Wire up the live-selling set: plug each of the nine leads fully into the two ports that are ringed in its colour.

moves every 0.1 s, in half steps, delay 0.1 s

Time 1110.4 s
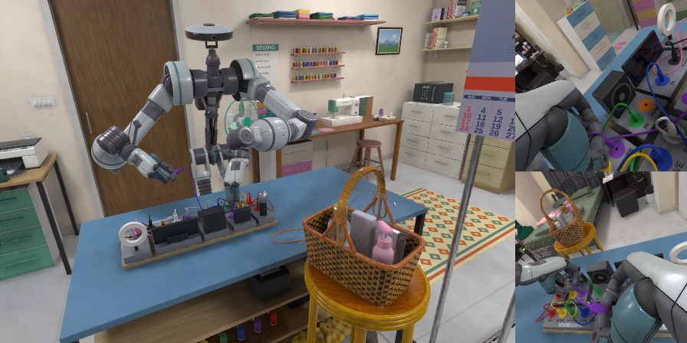C521 R415598504568560542536522409002t525542633i527573635m509556578e313606595 L470625494498600498504503600000t524449634i527429636m508444579e550575607

hold
hold
hold
L500500500
hold
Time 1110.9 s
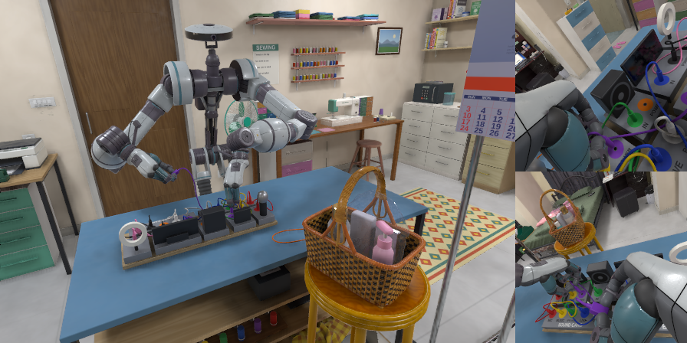C521 R415598504568560542536522410002t525542633i527573635m509556578e313606595 L470625494498600498504503600000t524449634i527429636m508444579e550576607

L499504501
L499508501
L501510501
L501510499
L501510499
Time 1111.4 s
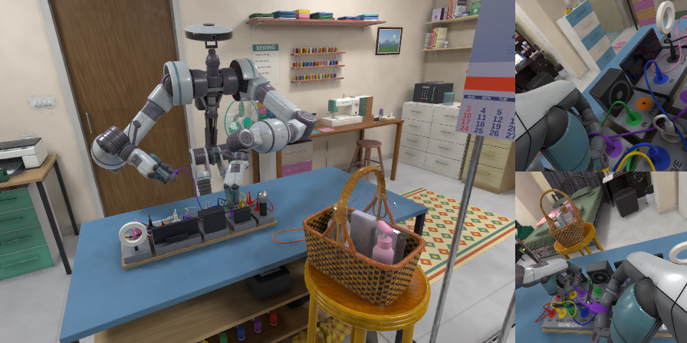C521 R415598504568560542536522410002t525542633i527573635m509556578e313606595 L470627494498600498504503600000t524449634i527429636m508444579e550576607

L500510500
hold
hold
L500506500
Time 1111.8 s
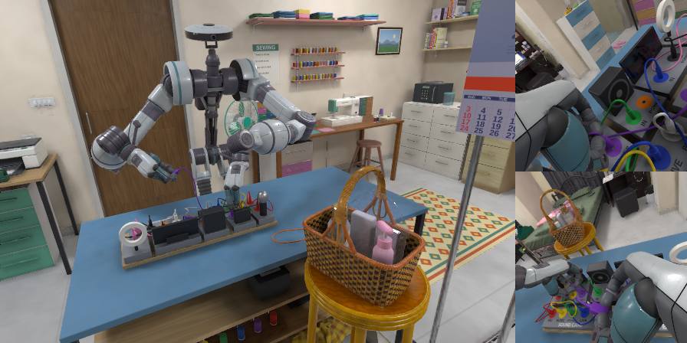C521 R415598504568560542536522410002t525542633i527573635m509556578e313606595 L470628494498600497504503600000t524449634i527429636m508444579e549577607

hold
hold
L499512501
L500518500
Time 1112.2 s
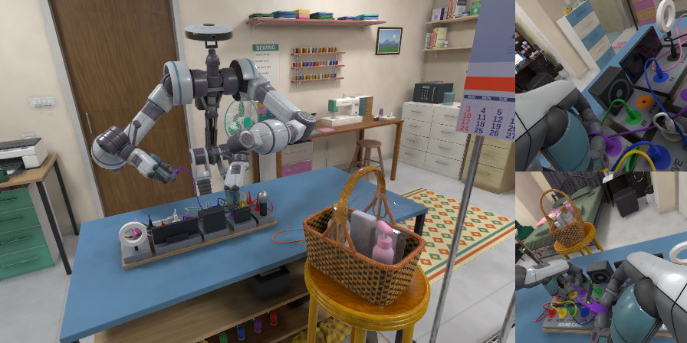C521 R415598504568560542536522410002t525542633i527573635m509556578e313606595 L470628494498600497504503600000t524449634i527429636m508444579e549577607

L500524500
L500526500e499504501
L501530501
L501532501
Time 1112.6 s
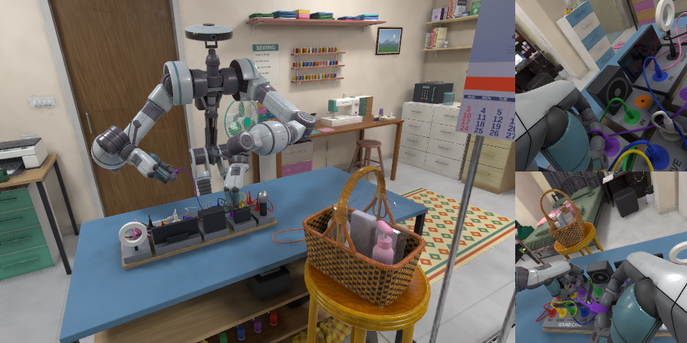C521 R415598504568560542536522409002t525542633i527573635m509556578e313606595 L470629493497600497504503600000t523449633i527429635m508444579e549578607

L503532503
hold
L503522500
L503516500
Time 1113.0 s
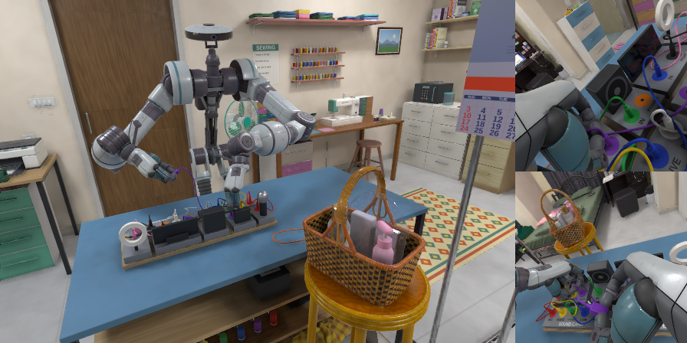C521 R415598505568560542536522409002t525542633i527573635m509556578e313606595 L470630494497600496504504600000t524448632i527430633m508444579e549578608

L500508500
L500502500
hold
hold
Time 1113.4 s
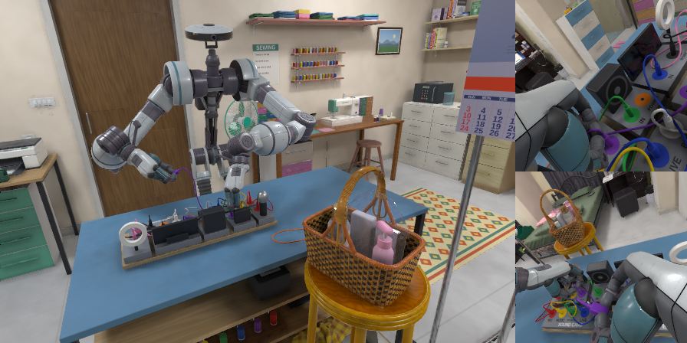C521 R415598504568560542536522410002t525542633i527573635m509556578e313606595 L470630494497600497504503600000t524448633i527431634m508444579e549578608

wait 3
L500510500
L500516500
L500522500
L500528500
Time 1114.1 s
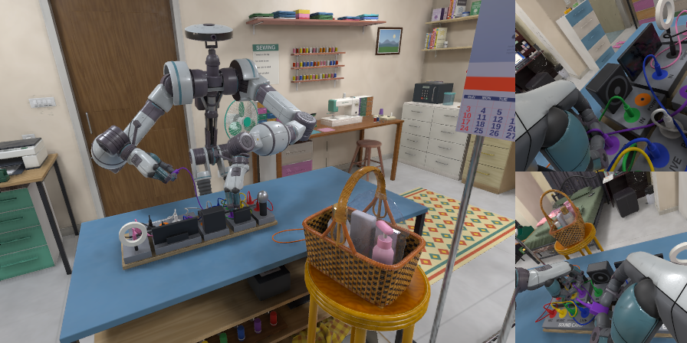C521 R415598504568560542536522409002t525542633i527573635m509556578e313606595 L470630494498600497504503600000t524448633i527431634m508444579e549578608

L500534500
L500538500
hold
hold
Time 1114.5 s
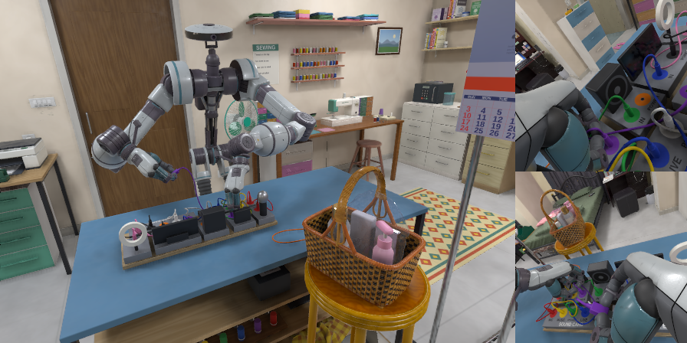C521 R415598505568560542536522409002t525542633i527573635m509556578e313606595 L470631494497600496504504600000t524448631i528430633m508444579e549579608

L500528500
L500518500
L500508500
L500500500
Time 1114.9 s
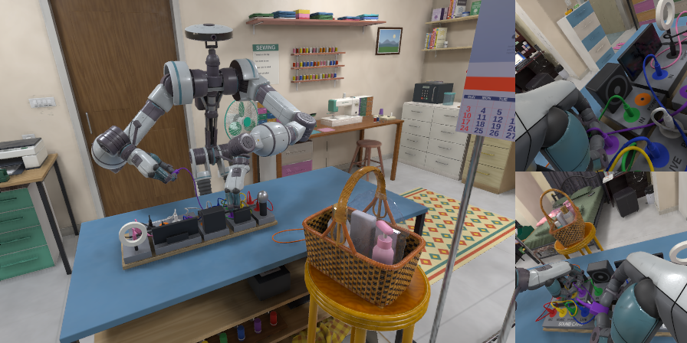C521 R415598504568560542536522409002t525542633i527573635m509556578e313606595 L470631494497600497504504600000t524448632i527430633m508444579e549579608

hold
L499502499
Le501492496
hold
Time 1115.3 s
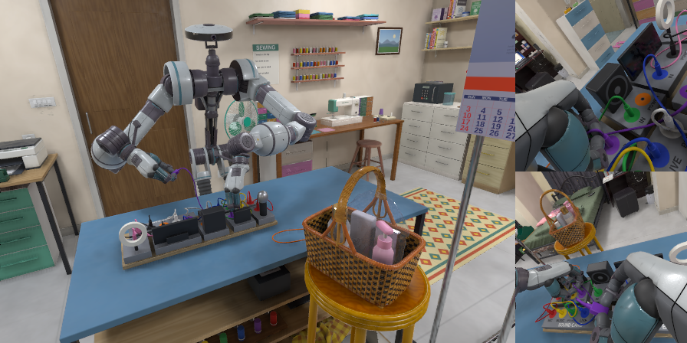C521 R415598504568560542536522409002t525542633i527573635m509556578e313606595 L470630494498600498504503600000t524448633i527431634m508444579e549578607

hold
hold
L500500500
L500496500
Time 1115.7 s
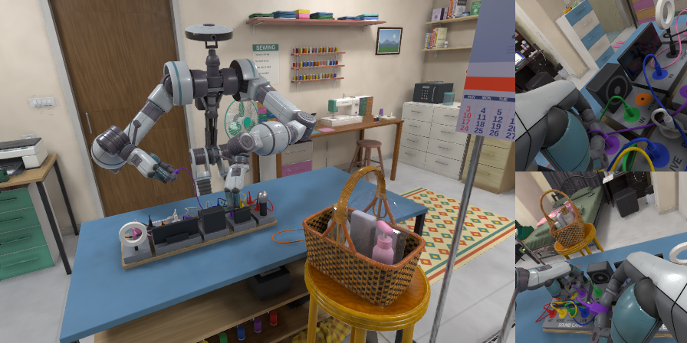C521 R415598504568560542536522409002t525542633i527573635m509556578e313606595 L470630494498600498504503600000t524448633i527431635m508444579e550577607

Lt502495497i501504498
L499496499
hold
Lt502494497i501505498
hold
L500500500
hold
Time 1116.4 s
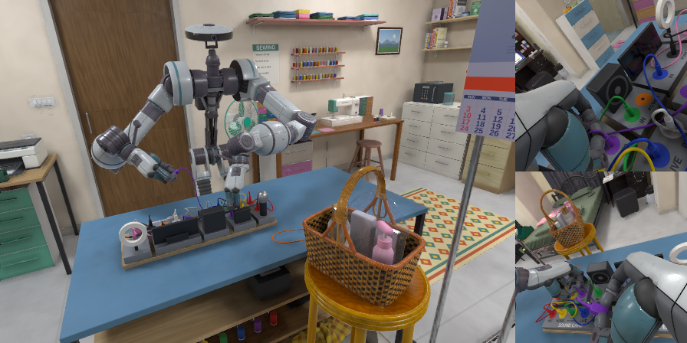C521 R415598504568560542536522409002t525542633i527573635m509556578e313606595 L470630494498600498504502600000t524448633i528432635m508444579e550577607

hold
hold
L500500500
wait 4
Lt501499498i500501498m500501503
Lt501509500i499494499m500502509
Lt500514501i498490500m500500510
Lt500513501i498489501m500500508
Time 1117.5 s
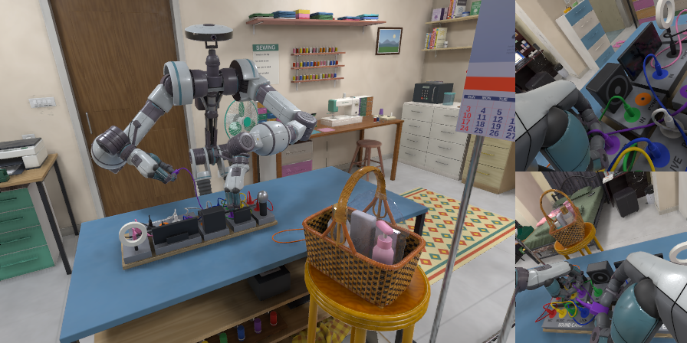C521 R415598504568560542536522410002t525542633i527573635m509556578e313606595 L470630494498600498504502600000t524449632i528431634m508445583e550577607

Li498490501m500500504
Li498491502m500499505
Li498491502m500499505
Li498491502m500499505
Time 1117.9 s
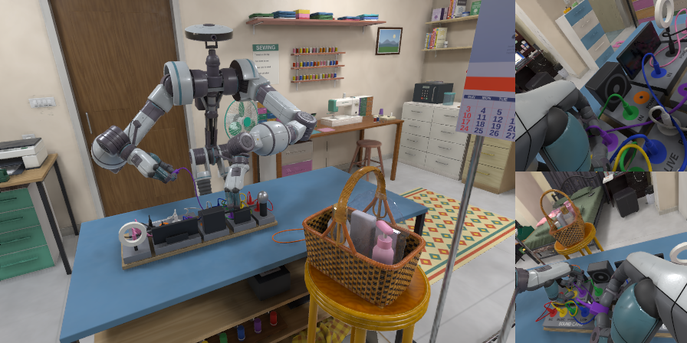C521 R415598504568560542536522409002t525542633i527573635m509556578e313606595 L470630494498600498505502600006t524462633i527424634m508446590e550578608

Lm500499504
Li499495501m500501500
Lm500500498
L501500499i499498501
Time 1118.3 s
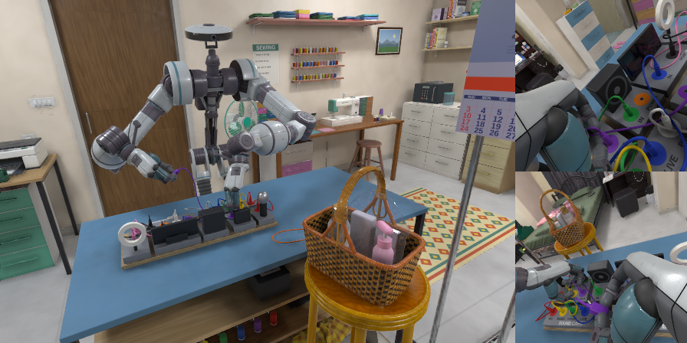C521 R415598504568560542536522409002t525542633i527573635m509556578e313606595 L470629494498600497505503600011t524462633i526418635m509445595e550577607

L501484499m500500498
L499460499i500500501
L492432503i500502500
L479416510501498504500i500504499e503464483
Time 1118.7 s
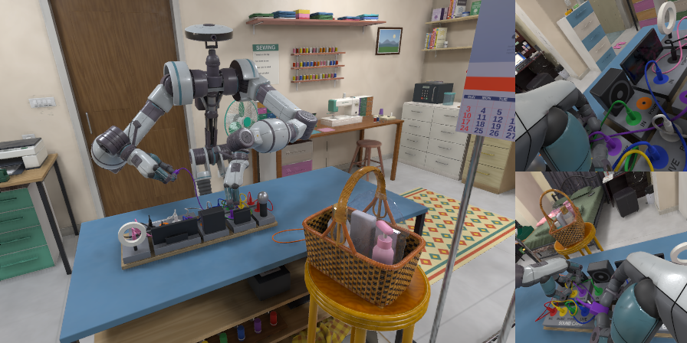C521 R415598504568560542536522410002t525542633i527573635m509556578e313606595 L470624494498600497504503600011t524462633i525417636m509445593e550576607

L458412517504492518500e499476484
L441416523507484533500i500503499e493500493
L429428528507476547500e487528504
L426432531506472554500i500501500e486542514
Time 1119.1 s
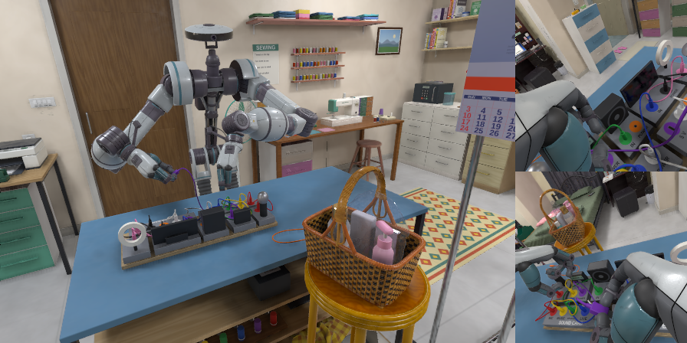C521 R415598504568560542536522410002t525542633i527573635m509556578e313606595 L460607497482598499497500600009t524462633i526421635m509446593e550572604

L426438534504472558500e483556523
L424442534500472559500e476568527
R500500500 L421446534496472558500
L418452531494474554500
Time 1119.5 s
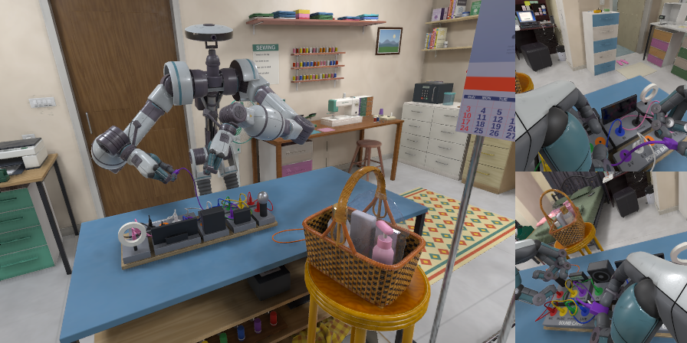C521 R415598504568560542536522410002t525542633i527573635m509556578e313606595 L443594503446584493477494597009t524462633i526421636m509446593e546582608

L417470524496482535500
L422490513
L442508501e462512484
L466518497e480506491
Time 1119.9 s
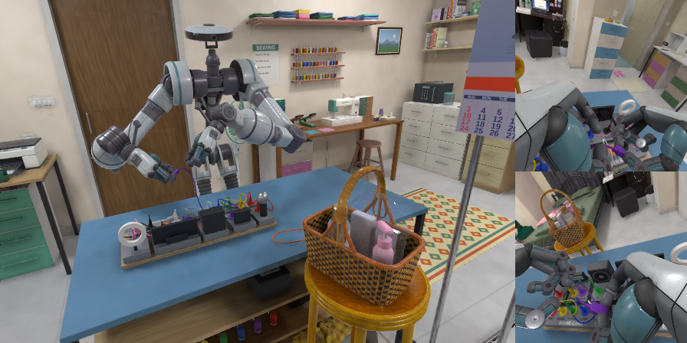C521 R415598504568560542536522410002t525542633i527573635m509556578e313606595 L427588507432571484469491595009t524462633i526421636m509446593e537594610

L489514497
hold
hold
hold
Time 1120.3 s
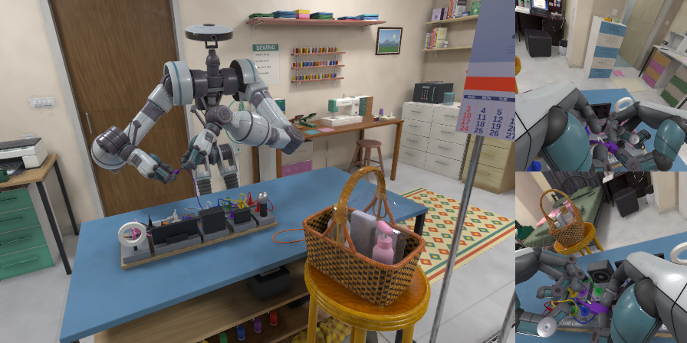C521 R415598504568560542536522410002t525542633i527573635m509556578e313606595 L424590507432571484469491595009t524462633i526421636m509446593e534595609

hold
hold
L496504499506496506500
L494508497511492511500
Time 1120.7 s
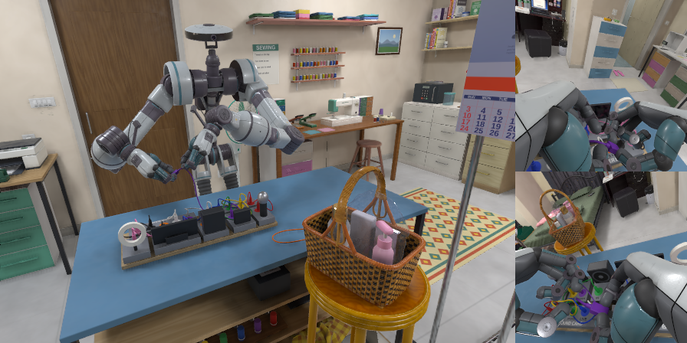C521 R415598504568560542536522410002t525542633i527573635m509556578e313606595 L424590507432571484469491595009t524462633i526421636m509446593e534595609

L492512497514490514500
L492510497514490514500
L489512497510492513500
L487512499507494510500
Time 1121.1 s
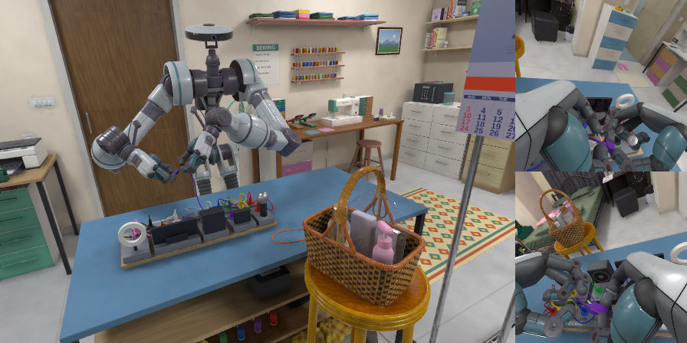C521 R415598504568560542536522410002t525542633i527573635m509556578e313606595 L422592506425565486464478591009t524462633i526421636m509446593e529599610

L487512499504496504500
L487506499501498501500
L493506499
L497504500m500500501
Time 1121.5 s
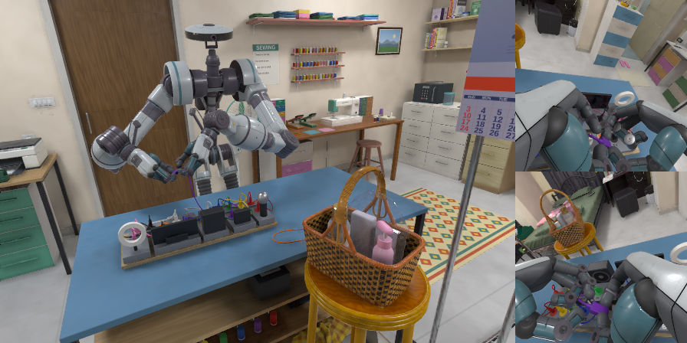C521 R415598504568560542536522410002t525542633i527573635m509556578e313606595 L419594506424564486463475590009t524462633i526421636m509446592e527601610

L500500500
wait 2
Lt500497500i500504500
Lt500496500i501505500
Lt500496500i501505500
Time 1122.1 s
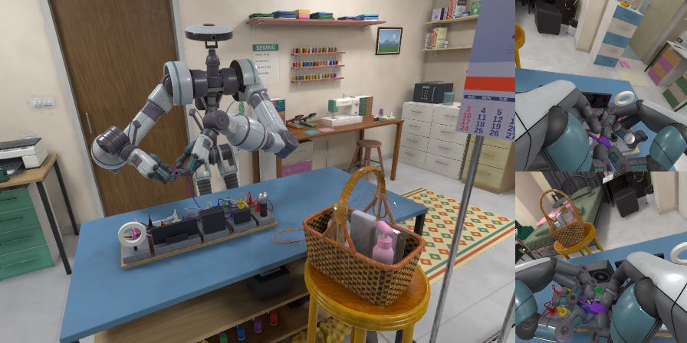C521 R415598504568560542536522410002t525542633i527573635m509556578e313606595 L419594506424564486463476590008t524462633i526422636m509446593e527601610

Lt500497500i501505500
Lt500497500i500505500
Lt500497500i500505500
Lt500496500i500505500
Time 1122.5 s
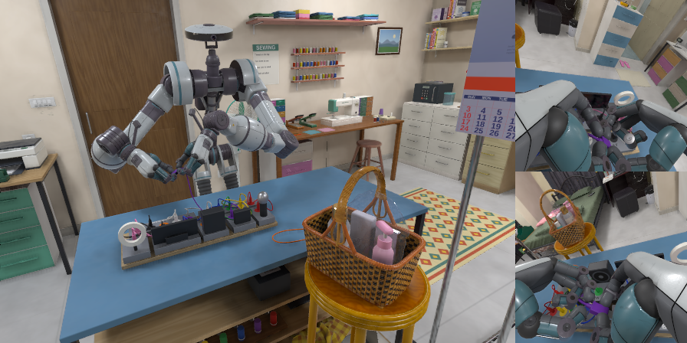C521 R415598504568560542536522410002t525542633i527573635m509556578e313606595 L419594506424564486463476590000t524458634i527428636m509446593e527601610

Lt500496500i500503500
Lt500496499i500500499
Lt500495499
Lt500499499i500503499m500500499
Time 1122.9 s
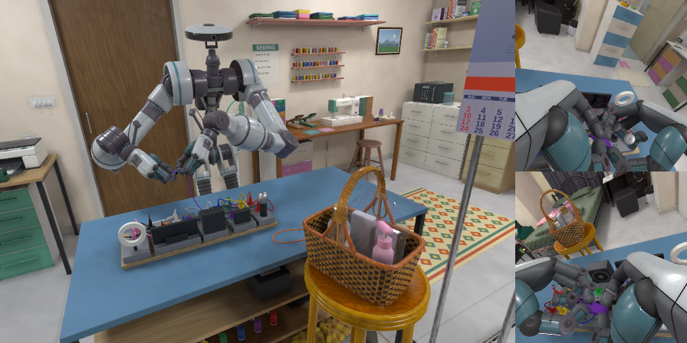C521 R415598504568560542536522409002t524542633i527573635m509556578e313606595 L419594506424564486463476590000t524453633i527430636m509446593e527601610

Lt501498498i501506498m500500498
Lt501496497i502508497m500501496
Lt501494497i502508496m500501496
Lm500500496
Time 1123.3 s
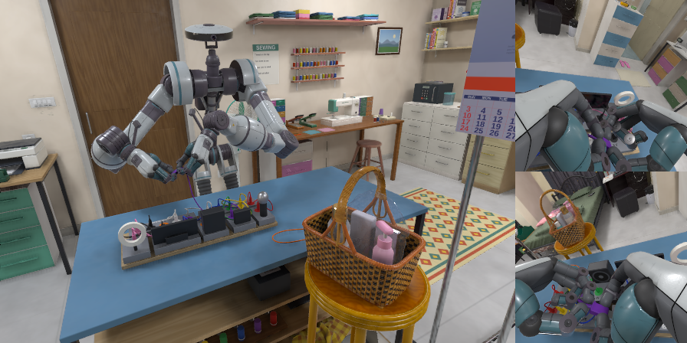C521 R415598504568560542536522410002t524541633i527573635m509556578e313606595 L419594506424564486463476590000t524453633i527432636m509446591e527601610

Lm500500496
Lm500500496
Lm500500496
Lm500500496
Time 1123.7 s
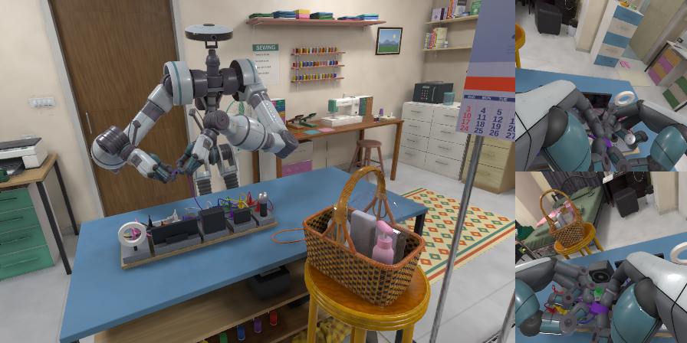C521 R415598504568560542536522409002t524541633i527573635m509556578e313606595 L419594506424564486463476590000t525453633i528432636m509446586e527601610

hold
Lm500500496
hold
hold
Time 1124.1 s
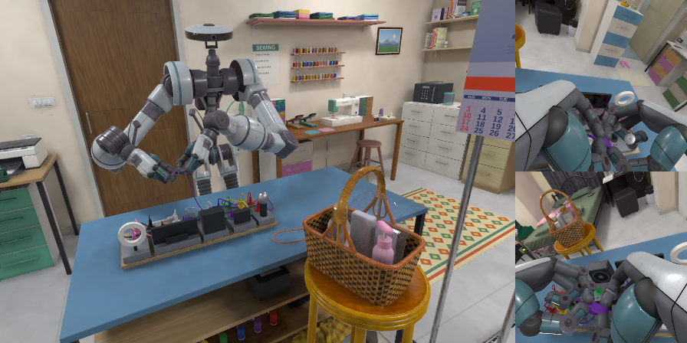C521 R415598504568560542536522409002t524541633i527573635m509556578e313606595 L419594506424564486463476590000t525453633i528432636m509446582e527601610

Rt501503499i501497498 Lm500498498
Rt500500501i500499500
Rt500499500i500501500
hold
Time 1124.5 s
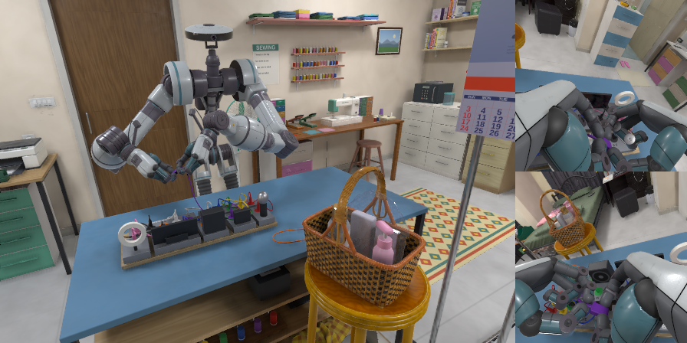C521 R415598504568560542536522409004t524540634i527573635m509556578e313606595 L419594506424564486463476590000t524453633i528432636m509444578e527601610

Rt500500499i500502500
Rt501499500
Rt500497500i499503500
hold
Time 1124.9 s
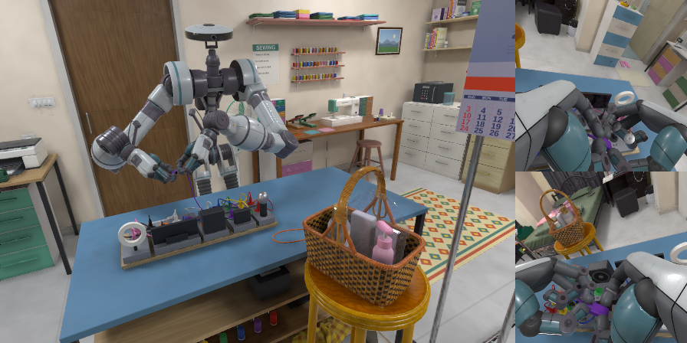C521 R415598504568560542536522409006t524538633i527575635m509556578e313606595 L419594506424564486463476590000t524453633i528432636m509444578e527601610

hold
Rt500499499i500501500
hold
hold
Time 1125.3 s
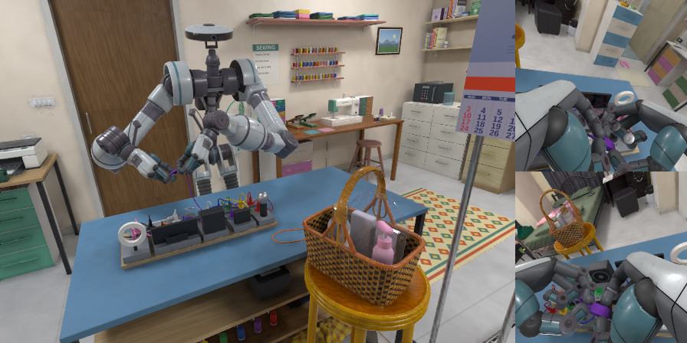C521 R415598504568560542536522409010t524536633i526577635m509556578e313606595 L419594506424564486463476590000t524453633i528432636m509444578e527601610

R493498496 L500502497501500496500
R477496489t501500500 L501506493503500489500
R456488476499500501500 L504512487506502475500e500458463
R439478462497500506500t500501501i500501500m500499504 L504518482507504462500e494438446
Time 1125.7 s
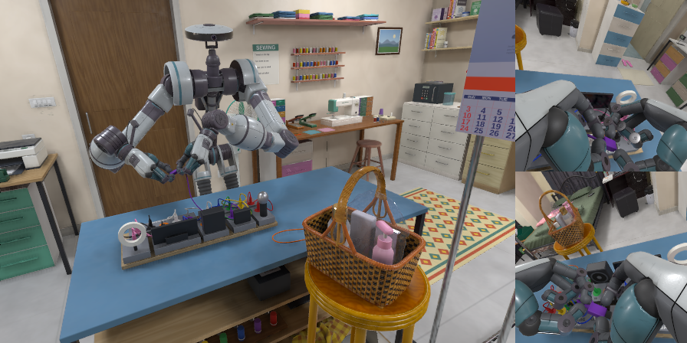C521 R412597502568561542536522410010t525536632i526577635m509556578e312605595 L420595505427568487462476589000t524453633i528432636m509444578e526600609

R438468452489496517500t500502501m500499507 L506524475509504449500e483424432
R446464452476492535500i500501500m500500507 L504530470510504442500e468418428
R458462455467488549500i500501500m499500508 L506532469511504438500e455414426
R462458456463488554500m499500507 L504532470511506435500e453394425
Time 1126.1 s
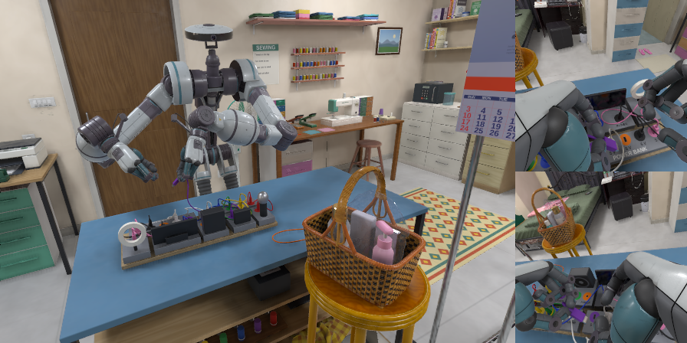C521 R400592493555575537536518409009t525537633i526578635m509555585e307596589 L422601500455589494457485589000t524453633i528432636m509444578e524586597

R463460457462488552500m500499506 L503536475511506435500e455368421
R463462457460488551500 L503538475509504435500e446354424
R465466462462488547500t499500500m500500502 L506546475507502448500e442400448
R469470466466490540500 L509562477504502470500e456470479
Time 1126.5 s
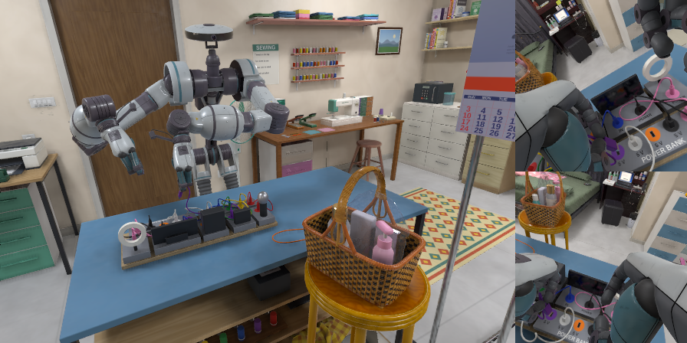C521 R391585483521596517540508409009t525537633i526579635m509554592e300577579 L425609495498600502456498590000t524453633i528432636m509444578e514562581

R477478474473492530500 L509568486e480516500
R489482483482494521500 L507550493
R494490492489496511500 L504528499
hold
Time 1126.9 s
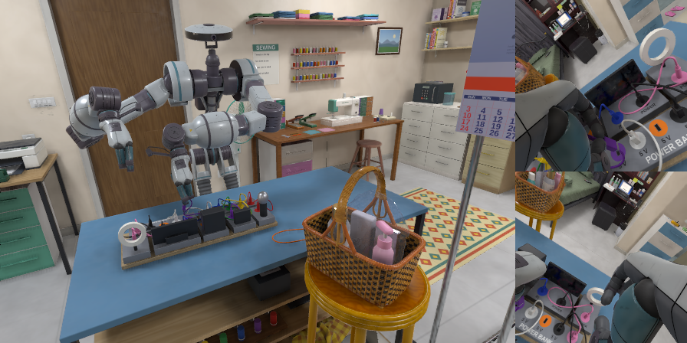C521 R386581478501600501544501410009t524537633i526579635m508554593e298568576 L427621492506600504457499590000t524453633i528432636m509444578e508559579

R499500499499500501500 L497502500499500499500
hold
L499500501500500500500
hold
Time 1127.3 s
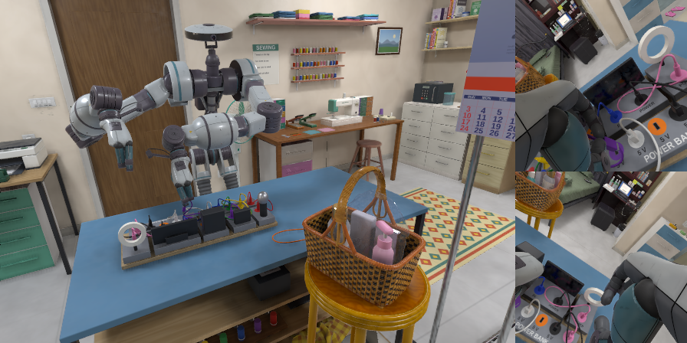C521 R385580477499600500544500410009t524537633i526579635m508554593e298568575 L427622492507600503457500590000t524453633i528432636m509444578e507560579

hold
hold
L500500500
R500500500
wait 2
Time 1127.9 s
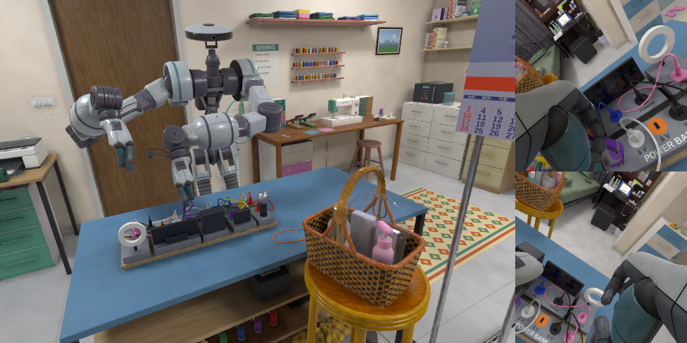C521 R385580477500600500544500410009t524537633i526579635m508554593e298568575 L427622492506600503457500590000t524453633i528432636m509444578e508560579

hold
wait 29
L501502499500498494500
L501506499500496489500
R500500500 L500508500501494484500
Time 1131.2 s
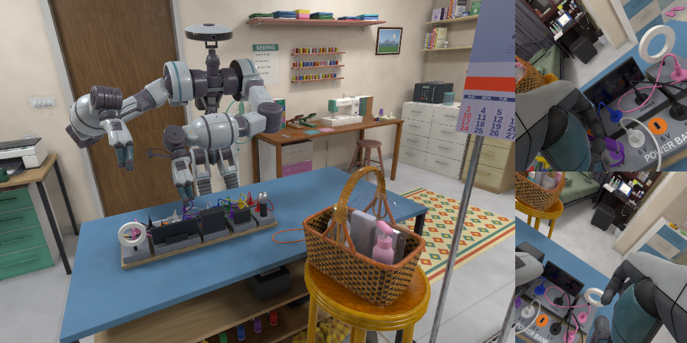C521 R386580478499600500544500410009t524537633i526579635m508554593e298568575 L427622492507600503456500590000t524453633i528432636m509444578e507560579

L499508499503494483500
L500508497503494483500
L501510499503492483500
L501510499501492482500
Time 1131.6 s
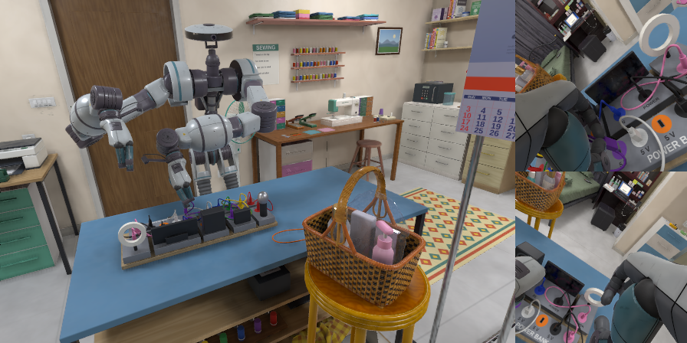C521 R385580478499600500544500410009t524537633i526579635m508554593e298568575 L428623492518598505453504588000t524453633i528433636m509444578e500559577

L501508499501494482500e460506494
L501506499503496486500e469512500
L500506500501496490500
L501500499500498494500e486508503
